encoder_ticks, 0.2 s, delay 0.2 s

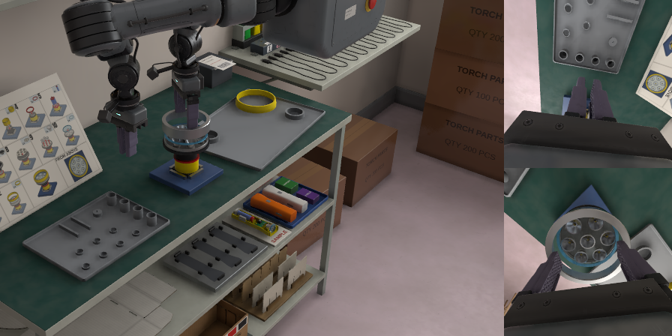R joints 88 -11 -116 91 -64 -2 -47, 336 98 194, -1 0 -100, 85 -52 -1, 89. L joints 88 68 -119 123 -63 -17 50, 328 335 199, 1 0 -100, 100 -1 1, 12. Torso joints 591. Base. Camera -791 1467 1125, 47 -71 -53, -82 -57 4
3046,1927,723,3083,1323,2023,1511,89,3045,2823,694,3447,1326,1849,2618,12,591,0,0,2048

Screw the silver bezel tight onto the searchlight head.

3016,1915,697,3047,1345,2010,1492,91,3045,2823,694,3447,1326,1849,2618,12,591,0,0,2048
